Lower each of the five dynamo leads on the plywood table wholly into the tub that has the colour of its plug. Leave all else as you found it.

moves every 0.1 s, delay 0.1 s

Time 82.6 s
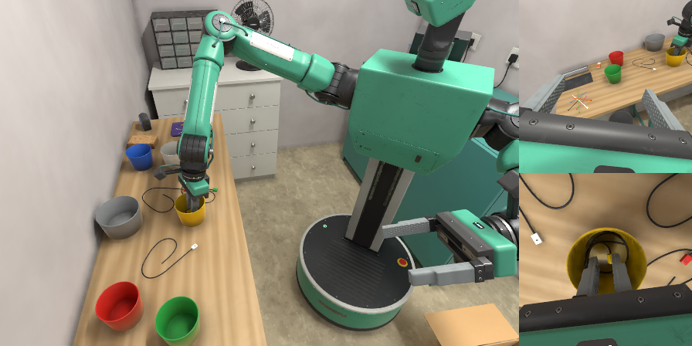C540 R449660399484598490443499582018e472556482 L552593314404527501512537592110e667646324

R509455505496500506500
R510459505495500508500
R510466506494500509500e508490522
R507477505495500507500
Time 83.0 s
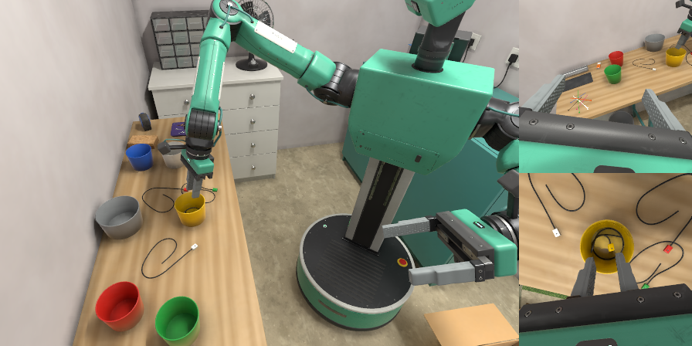C540 R452645400477596485443500582028e476549492 L552593315404527501512537592110e667646324

R504486503497500504500
R502493501
hold
hold
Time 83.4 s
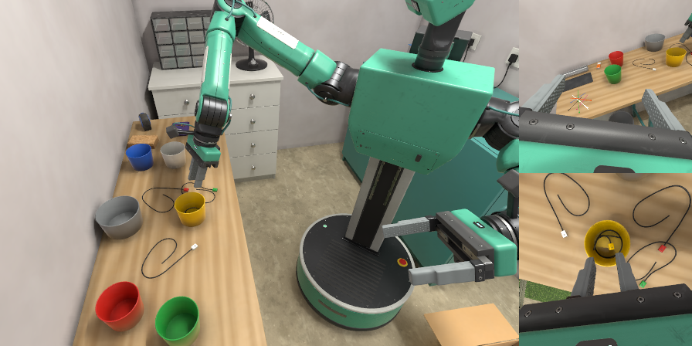C540 R454636402469593479443500582028e478547498 L552593314404527501511537592110e667646324

R502499501
hold
R500498503500501501500
R497497508
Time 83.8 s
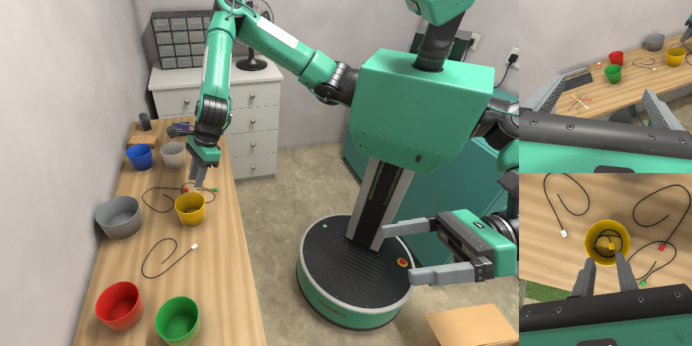C540 R454636402469593479443500582028e478547499 L552593314404527501512537592110e667646324

R493496514500502502500e499508513
R488496522501504504500e498514520
R485496528501506505500e498518525
R485496532501507505500e499523530
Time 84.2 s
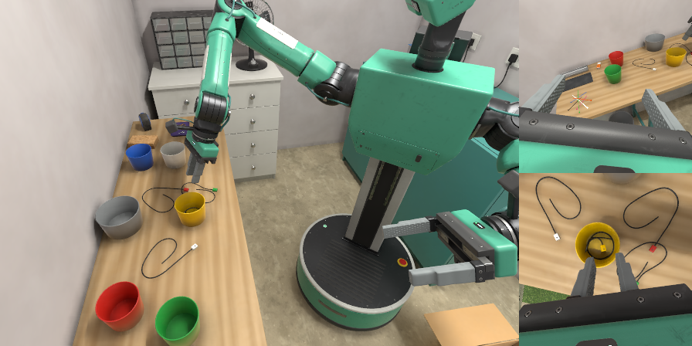C540 R451635407466592481446498584028e478551505 L552593314404527501512537592110e667646324

R485497534500508505500e499529533
R486499535500508506500e500535535
R488501533500509507500e500540531
R491503530500509507500e500546528
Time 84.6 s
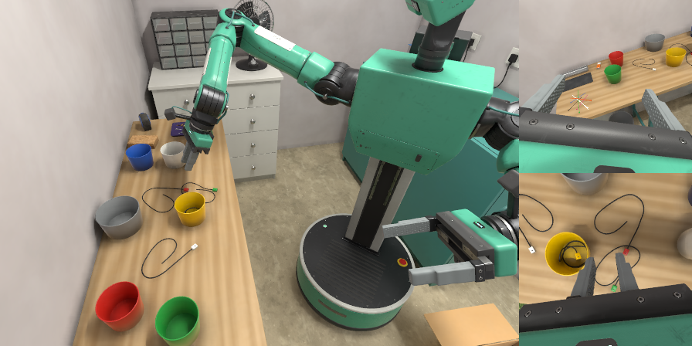C540 R444634421457589485456494590028e477563520 L552592315404527501512537592110e667646324

R495504525499509506500e500549521
R498505519498509506500e500550515
R501505514497509506500e501552508
R504503508497508506500e501548503 Le499500499
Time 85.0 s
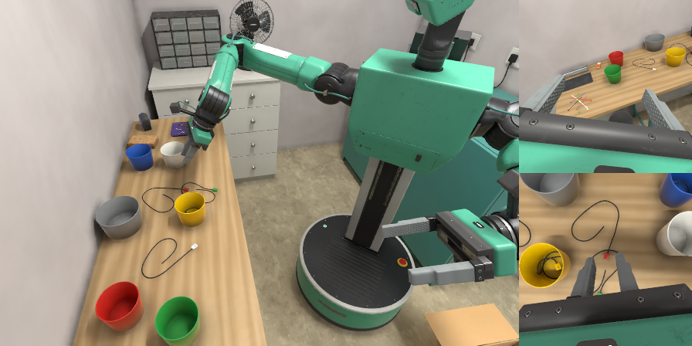C540 R441636431449585489467493594028e478586530 L552593315404527501512537592110e667646325

R506502503496507506500e501545499
R507501500496507505500e500541493
R508500498496506504500e500539490
R508498496497504504500e500535488
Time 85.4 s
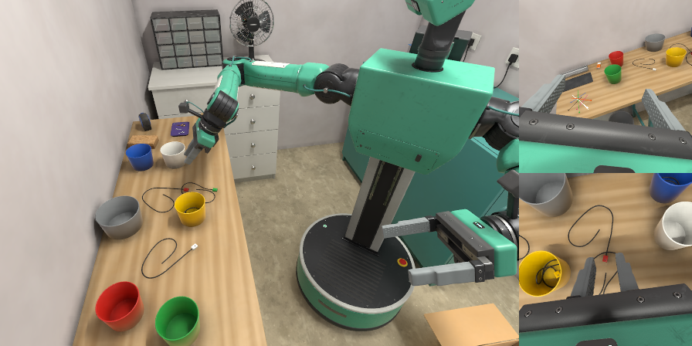C540 R442638433440580491480496598028e478606530 L552593314404527501511537592110e667646324

R507498496497503503500e500527488
R505498496498503502500e499519492
Re499511493
hold
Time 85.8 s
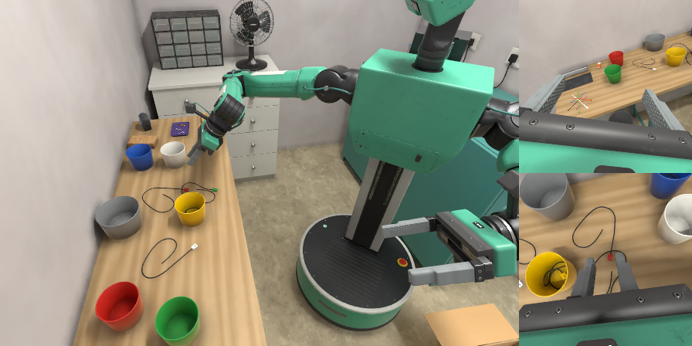C540 R444638431437577491485500599028e478617527 L552593314404527501511537592110e667646324

hold
R502499501
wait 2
R502499502
hold
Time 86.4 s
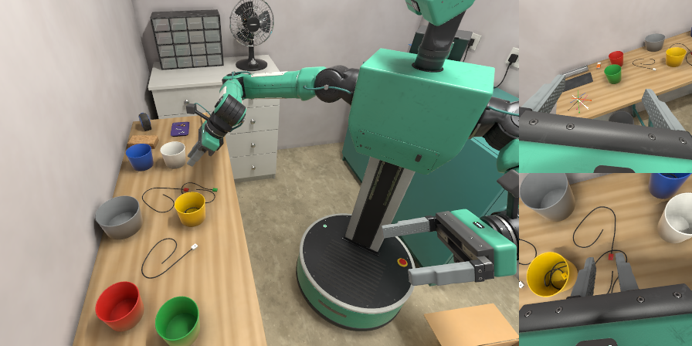C540 R445638431437577491486500599028e478618526 L552593315404527501511537592110e667646324

hold
hold
R501500500500501501500
R501502500500503502500
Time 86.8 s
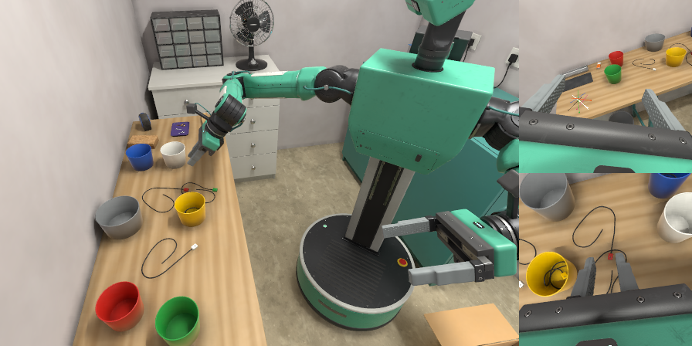C540 R445638431437577491486500599028e478618526 L552593315404527501511537592110e667646324

R501507501499507503500e498508491
R502513500499510504500e496507489
R502522500500512505500e495507487
R502530500500512505500e496510486
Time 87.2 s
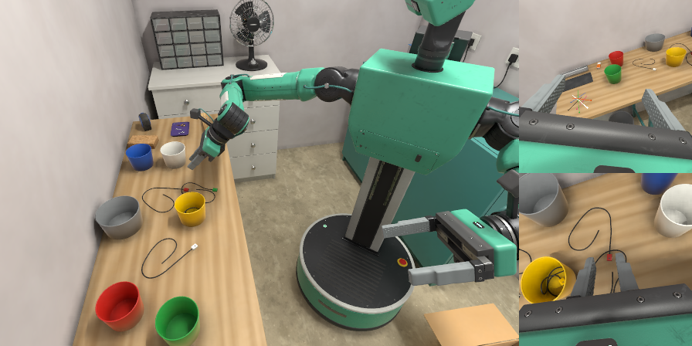C540 R445643431432574498497500600028e477620524 L552593315404527501511537592110e667646324

R501533500500508503500e499510492
R501533500500504502500e501510496
R502525500
R502516501
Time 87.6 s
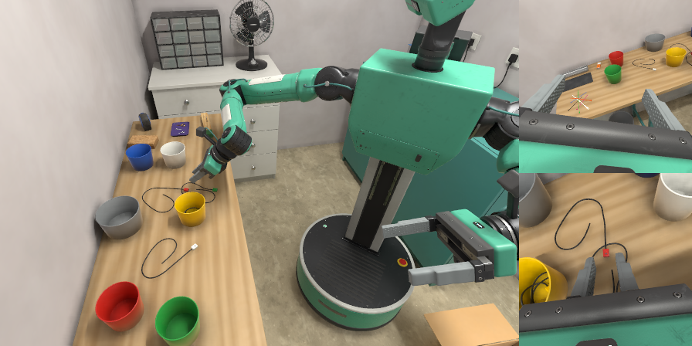C540 R445657431429571506508500600028e476623520 L552593314404527501511537592110e667646324

R501506500
hold
hold
hold
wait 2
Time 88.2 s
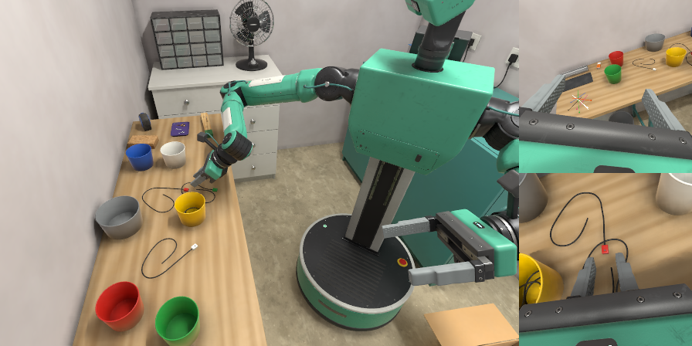C540 R445660430429571506508500600028e477624520 L552593314404527501511537592110e667646324

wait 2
R495502501
R489506501
R486510501
R485512502
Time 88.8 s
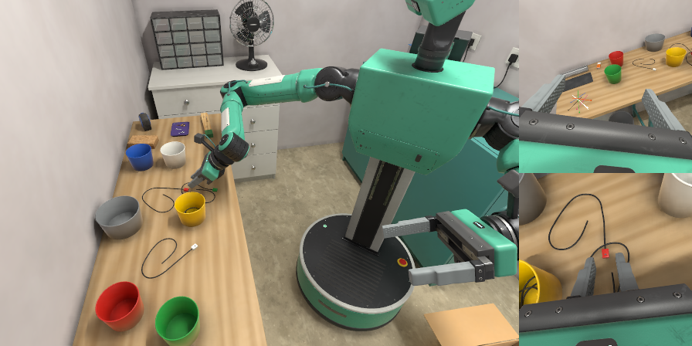C540 R442662431429571506508500600028e477624521 L552593314404527501511537592110e667646324

R486512502
R488511501
R492508501
R495506501
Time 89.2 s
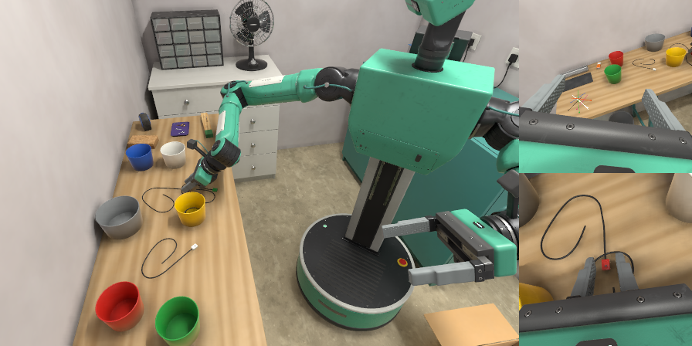C540 R435667431430571506508500600028e477625521 L552593315404527501511537592110e667646324

hold
hold
hold
R502499500500500500471
hold
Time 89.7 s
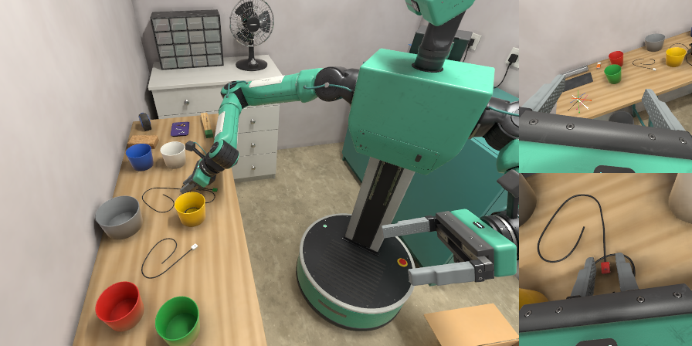C540 R434668431429571506508500600028e478625521 L552593315404527501511537592110e667646324

hold
R501498500
hold
hold
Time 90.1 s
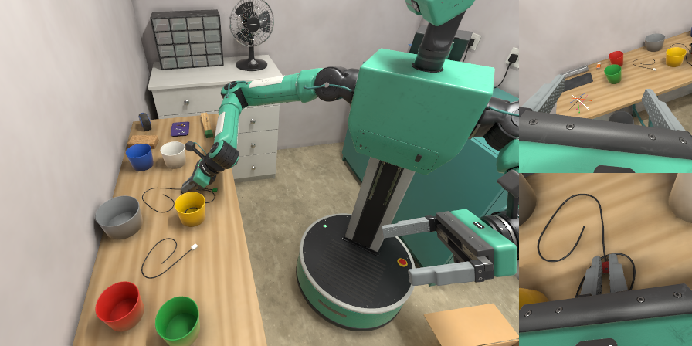C540 R435669431430571506508500600011e478625521 L552593314404527501511537592110e667646324

hold
R501488500
R500476500
R496462497500497501500
R491453494500493501500
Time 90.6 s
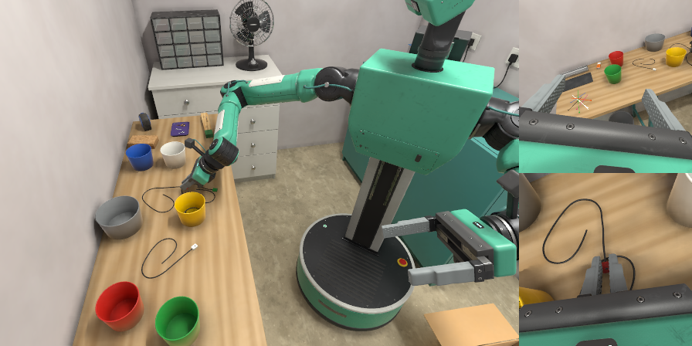C540 R434664431430571505508500600011e477624521 L552593314404527501511537592110e667646324

R486449490500491501500
R483449488499491502500
R480450487499491502500
R479451486500491502500
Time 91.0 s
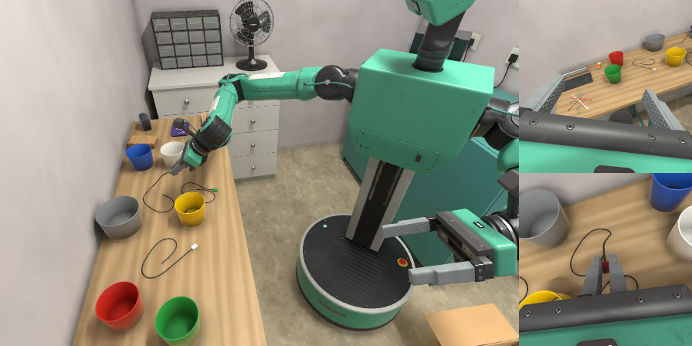C540 R429644427428570497496500600011e475617521 L552593315404527501511537592110e667646324

R480452485500491501500
R480452484500491501500
R480451486500491502500
R482450487499490502500
